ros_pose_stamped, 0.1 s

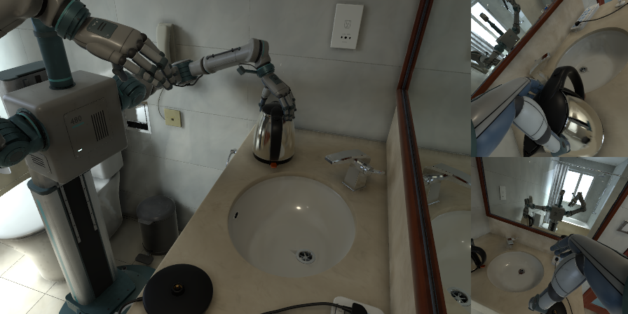R 474 -88 465, 5 45 -89, 98 17 14, 93, tips 15 -10 122, 21 103 119, 4 105 123, -13 105 119, -28 101 98. L 497 466 168, 0 -1 -100, -97 23 0, 93, tips 15 9 122, 21 -107 116, 4 -109 121, -12 -107 119, -28 -101 98. Camera 944 -549 683, -43 73 -53, 86 51 0
right_pose: {position: {x: 0.4741, y: -0.0883, z: 0.4647}, orientation: {x: -0.615, y: -0.753, z: -0.198, w: 0.126}}
right_gripper: {position: 0.0931}
right_thumb: {thumb_x: 0.0148, thumb_y: -0.0097, thumb_z: 0.1220}
right_index: {index_x: 0.0213, index_y: 0.1034, index_z: 0.1191}
right_middle: {middle_x: 0.0039, middle_y: 0.1051, middle_z: 0.1229}
right_ring: {ring_x: -0.0126, ring_y: 0.1054, ring_z: 0.1195}
right_little: {little_x: -0.0284, little_y: 0.1015, little_z: 0.0984}
left_pose: {position: {x: 0.4974, y: 0.4657, z: 0.1685}, orientation: {x: 0.619, y: -0.785, z: 0.002, w: 0.003}}
left_gripper: {position: 0.0931}
left_thumb: {thumb_x: 0.0150, thumb_y: 0.0092, thumb_z: 0.1218}
left_index: {index_x: 0.0215, index_y: -0.1065, index_z: 0.1162}
left_middle: {middle_x: 0.0041, middle_y: -0.1087, middle_z: 0.1208}
left_ring: {ring_x: -0.0124, ring_y: -0.1069, ring_z: 0.1186}
left_little: {little_x: -0.0281, little_y: -0.1009, little_z: 0.0982}

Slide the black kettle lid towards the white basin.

right_pose: {position: {x: 0.4735, y: -0.0886, z: 0.4649}, orientation: {x: -0.615, y: -0.753, z: -0.198, w: 0.126}}
left_pose: {position: {x: 0.4969, y: 0.4665, z: 0.1695}, orientation: {x: 0.591, y: -0.806, z: 0.002, w: 0.003}}
left_gripper: {position: 0.0870}
left_thumb: {thumb_x: 0.0130, thumb_y: -0.0008, thumb_z: 0.1228}
left_index: {index_x: 0.0205, index_y: -0.1035, index_z: 0.1172}
left_middle: {middle_x: 0.0051, middle_y: -0.1037, middle_z: 0.1217}
left_ring: {ring_x: -0.0117, ring_y: -0.1050, ring_z: 0.1190}
left_little: {little_x: -0.0281, little_y: -0.1009, little_z: 0.0992}
